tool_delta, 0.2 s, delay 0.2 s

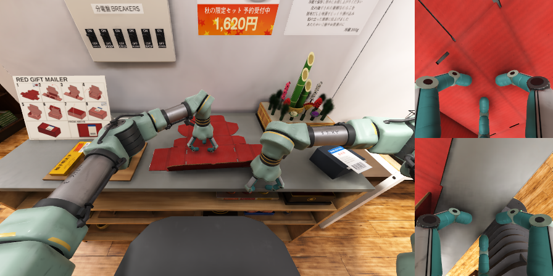R 190 495 286, 0 100 0, 7 0 -100, 46, tips 0 -31 132, 27 15 133, -27 15 133. L -18 496 478, 0 100 0, 9 0 100, 46, tips 0 31 133, 27 -16 132, -27 -15 132. Base. Head 0 42. Camera 498, 0 67 74, 100 0 0

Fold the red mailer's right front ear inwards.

R476452497500500500501t500500500i500501500m500500500 L501499514500500500508t500502502i502498505m496493504 B500500500
